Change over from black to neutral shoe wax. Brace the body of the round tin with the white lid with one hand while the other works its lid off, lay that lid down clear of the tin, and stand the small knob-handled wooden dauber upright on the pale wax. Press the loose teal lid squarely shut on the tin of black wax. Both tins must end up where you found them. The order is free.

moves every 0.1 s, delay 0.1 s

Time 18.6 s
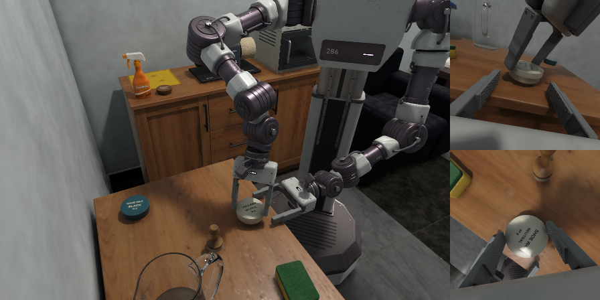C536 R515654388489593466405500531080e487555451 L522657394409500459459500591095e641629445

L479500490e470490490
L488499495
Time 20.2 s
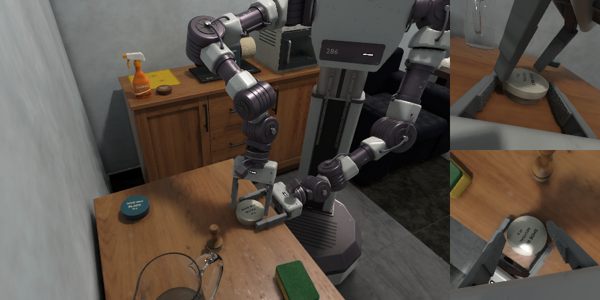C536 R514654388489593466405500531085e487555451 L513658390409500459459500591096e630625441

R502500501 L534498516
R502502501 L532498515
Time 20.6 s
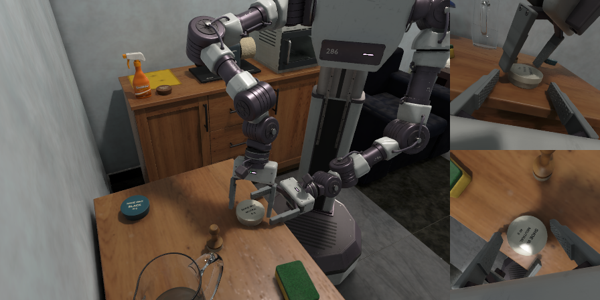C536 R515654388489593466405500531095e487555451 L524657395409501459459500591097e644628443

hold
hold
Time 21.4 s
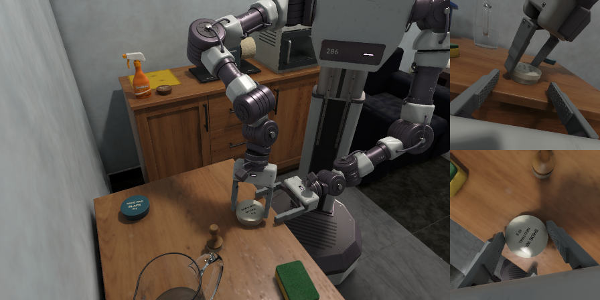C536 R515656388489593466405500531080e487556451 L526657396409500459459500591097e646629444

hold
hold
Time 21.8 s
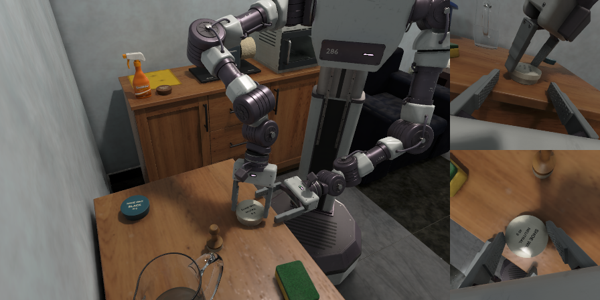C536 R515656388489593466405500531079e487556451 L526657396409500459459500591097e646629444

R501493501 L493499497
R501489501 L485500493500500500497
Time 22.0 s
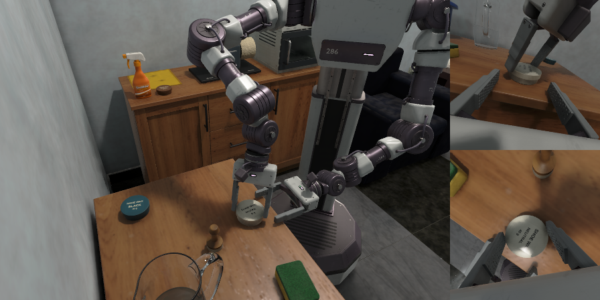C536 R515656388489593466405500531079e487556451 L526657396409500459459500591097e646629444

R501491500 L478500489
L475500488
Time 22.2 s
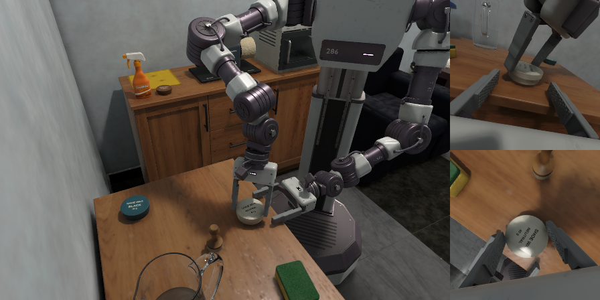C536 R515654388489593466405500531079e487555451 L523657394409500459459500591096e643628443

L478499489
L483500492
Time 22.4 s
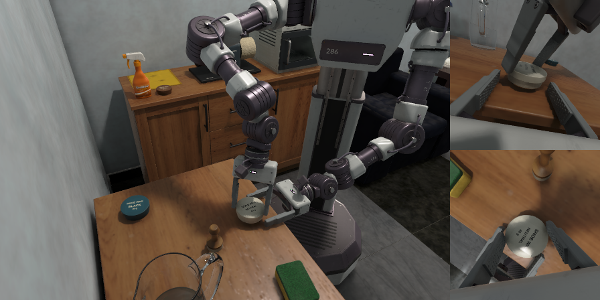C536 R515654388489593466405500531079e486555451 L518657392409500459459500591094e636627442

R501498501 L491500496
hold
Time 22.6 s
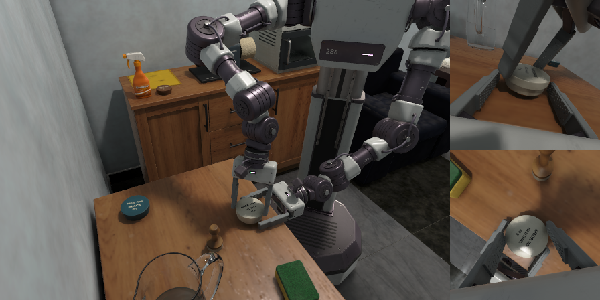C536 R514654388489593466405500531079e487555451 L514658390409500459459500591094e631625441

hold
L502499501500500500468
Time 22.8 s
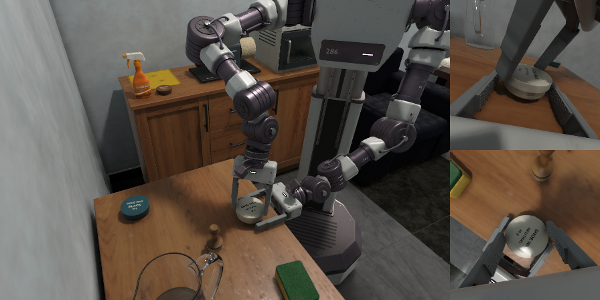C536 R514654388489593466405500531079e486555451 L513658389409500459459500591094e630625441

hold
L501499501
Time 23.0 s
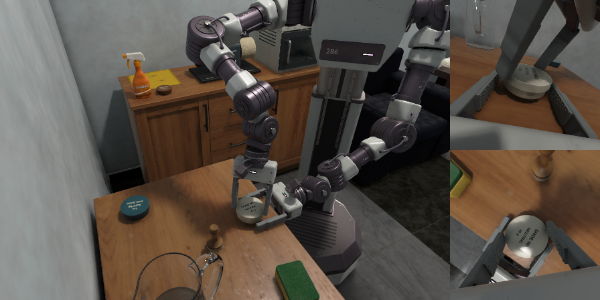C536 R514654388489593466405500531079e486555451 L513658390409500459459500591093e630625441

hold
hold
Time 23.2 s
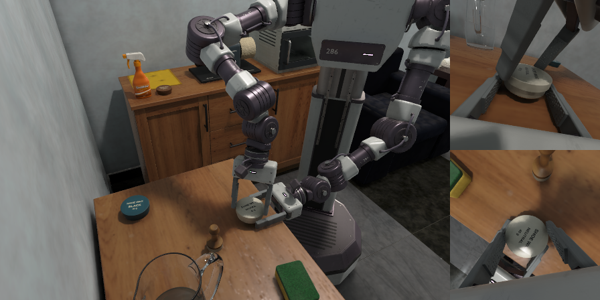C536 R514654388489593466405500531079e486555451 L513658390409500459459500591077e630625441

hold
hold
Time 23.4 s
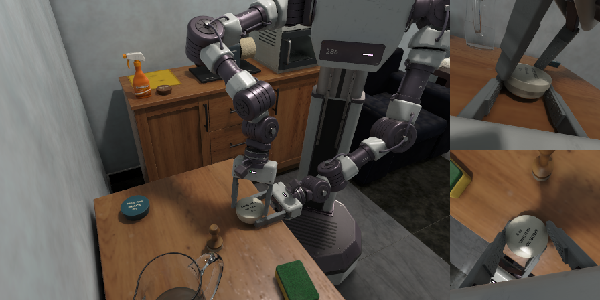C536 R514654388489593466405500531079e486555451 L513658390409500459459500591073e630625441

R501499501499500501500
hold
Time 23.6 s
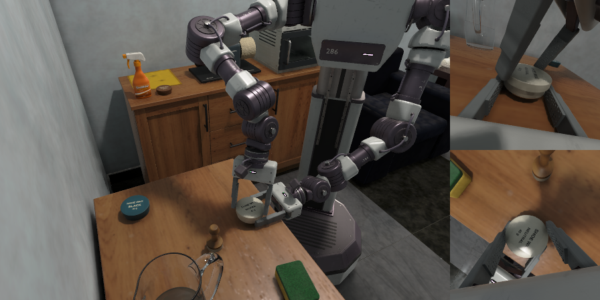C536 R514654388489593466405500531079e486555451 L513658390409500459459500591073e630625441

R501499501
hold
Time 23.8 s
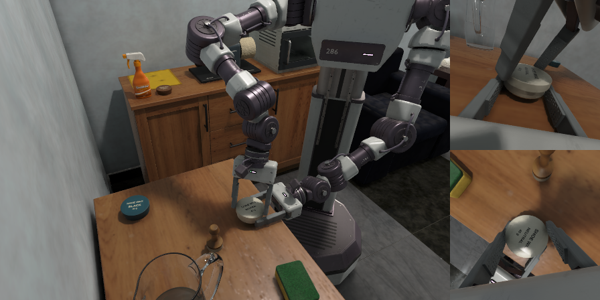C536 R514654388489593465405500531079e486555451 L513658390409500459459500591072e630625441

hold
R501495501
R501490501
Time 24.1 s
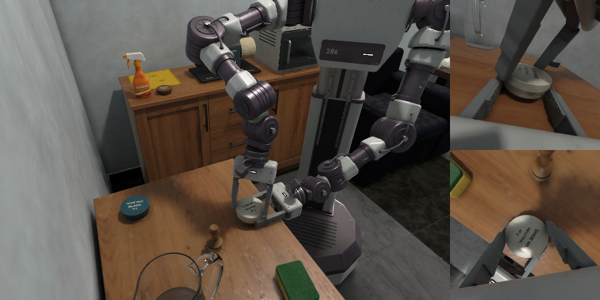C536 R514654388489593465405500531079e486555451 L513658390409500459459500591072e630625441

R501482500
R500477501
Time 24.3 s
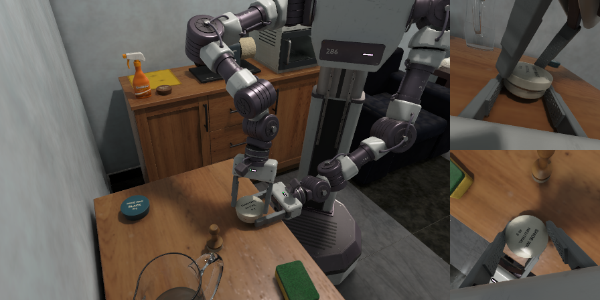C536 R514652388489593465405500531079e486554451 L513658390409500459459500591072e630625441

R488478503501503500500
R475483506501506500500
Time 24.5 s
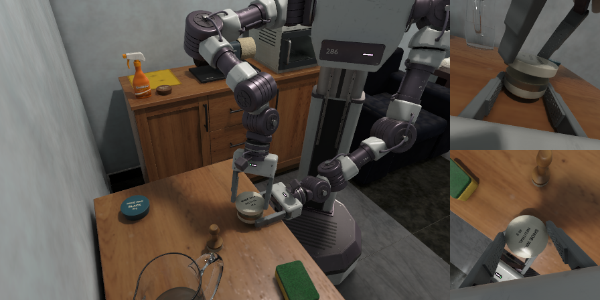C536 R514647388489593465405500531079e485551452 L513658390409500459459500591072e630625441

R458493508500509500500
R448502511500511500500
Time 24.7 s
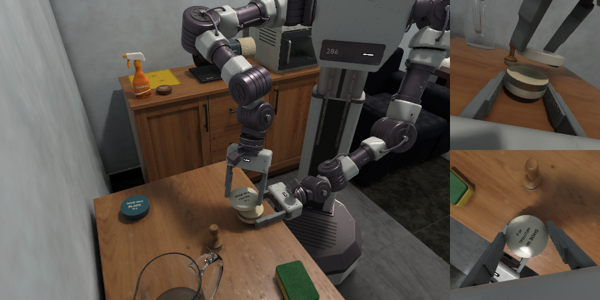C536 R508644390487593466407500536079e483549454 L513658390409500459459500591072e630625441

R443508512500513500500e484502523
R447510511500512500500
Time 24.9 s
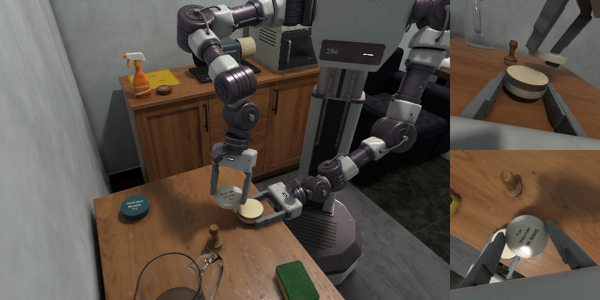C536 R497645392485593468410500543079e480549459 L513658390409500459459500591072e630625441

R462517508500509501500
R478525506500506501500
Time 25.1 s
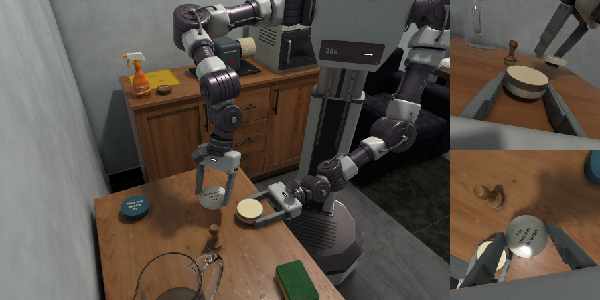C536 R486648394482593469414500550079e477549463 L513658390409500459459500591072e630625441

R492526502
R498523501
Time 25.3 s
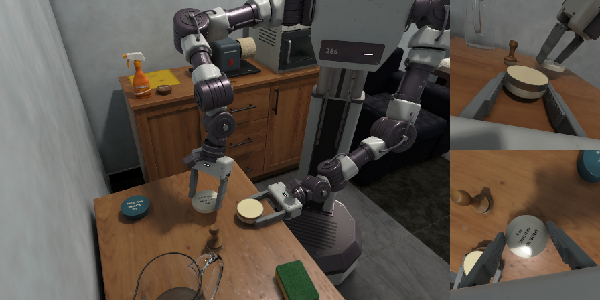C536 R482653395481593470415500553079e477552464 L513658390409500459459500591072e630625441

R501517501
R501511501
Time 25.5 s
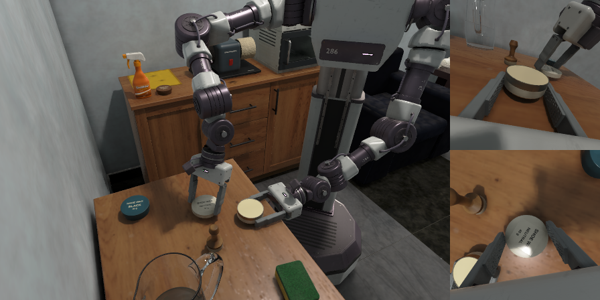C536 R482658395480593470415500553079e477555464 L513658389409500459459500591072e630625441

R502505500
R502501501
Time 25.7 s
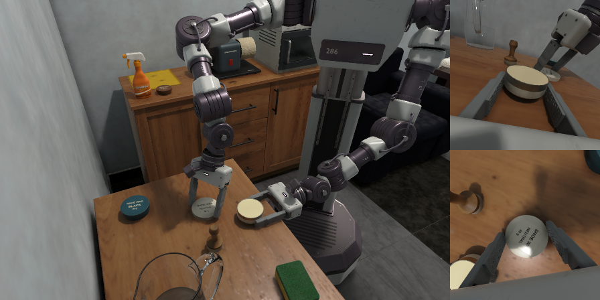C536 R482660395480593470415500553079e478557464 L513658390409500459459500591072e630625441

hold
hold
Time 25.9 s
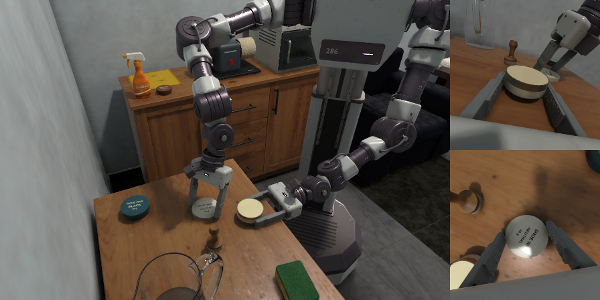C536 R482660395481593469415500553079e478557464 L513658390409500459459500591072e630625441

hold
R501499501500500500513
hold
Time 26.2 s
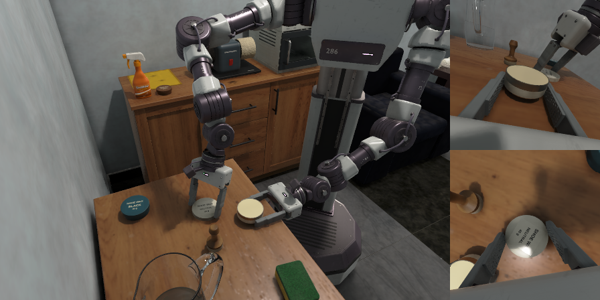C536 R482660395481593469415500553079e478557464 L513658390409500459459500591072e630625441

hold
hold
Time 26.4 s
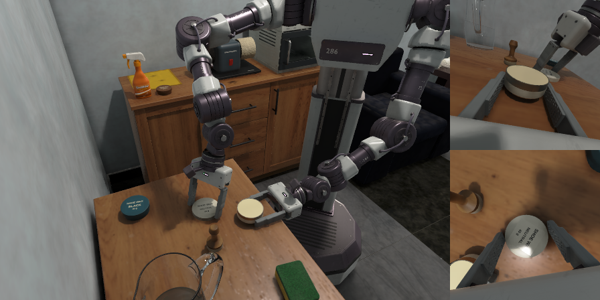C536 R482660395481593470415500553088e478557464 L513658390409500459459500591072e630625441

hold
hold
R501493500
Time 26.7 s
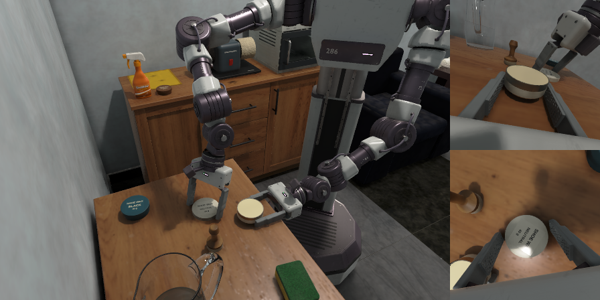C536 R482660395481593470415500553092e478557464 L513658390409500459459500591072e630625441

R501483500
R503470495499499500500
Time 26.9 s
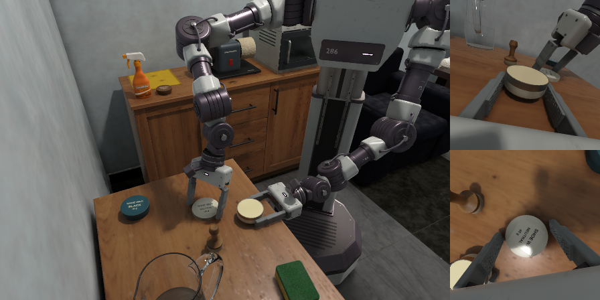C536 R482659395481593470415500553092e478557464 L513658390409500459459500591072e630625441

R506461488499498501500
R509461476499496501487
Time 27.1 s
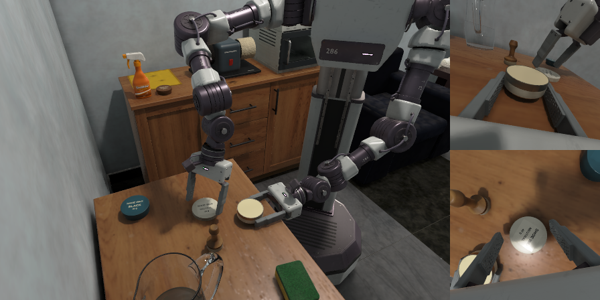C536 R483653394481593469415500553092e477554465 L513658390409500459459500591072e630625441

R513468463498494502500e515484475
R516476452497493502478e521488468
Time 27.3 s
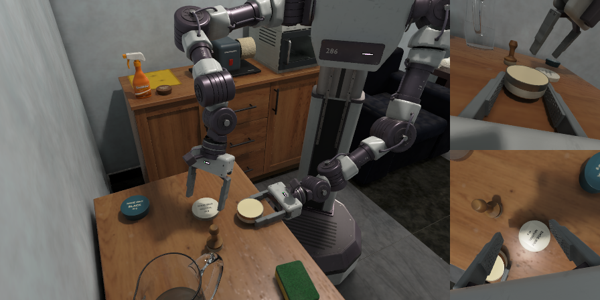C536 R484645388481593467413500550089e477550463 L513658390409500459459500591072e630625441

R516484450496493502500
R515489456497494501488
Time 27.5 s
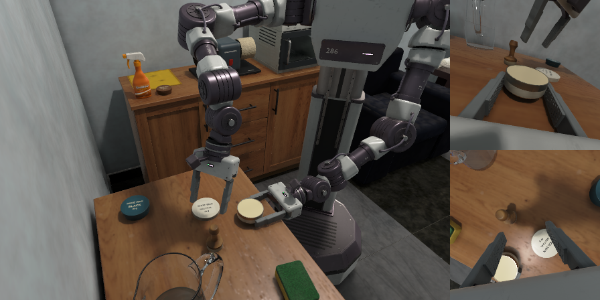C536 R487641378482592464411500546073e481547457 L513658390409500459459500591072e630625441

R511492468498495501500
R507495481498497501500
